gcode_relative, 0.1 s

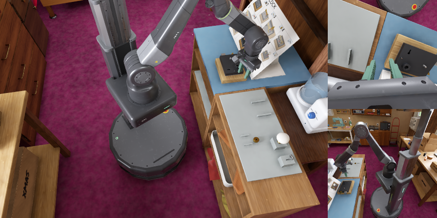R 258 462 107, 0 0 -100, -100 2 0, 35. Base. Camera 714 -267 1044, -46 26 -85, 55 84 -4

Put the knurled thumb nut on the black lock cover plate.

G91 G1 X21.0 Y-11.4 Z-0.2 A0.1 B-0.3 C0.8 S40.8
